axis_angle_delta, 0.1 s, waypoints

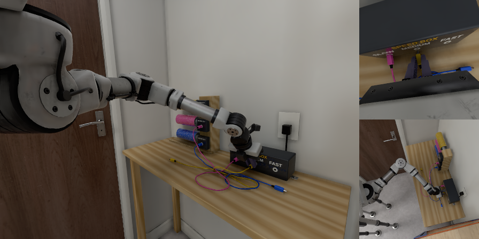R 849 -165 46, 56 -12 -82, -18 -98 2, 12. Base. Camera 190 -326 345, 77 62 -16, 62 -78 -4

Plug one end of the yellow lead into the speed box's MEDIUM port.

position: 0.8 -0.2 0.0; rotation: -0.13 -0.13 0.98 0.8; gripper: 0.0
base: 0.0 -0.1 0.0
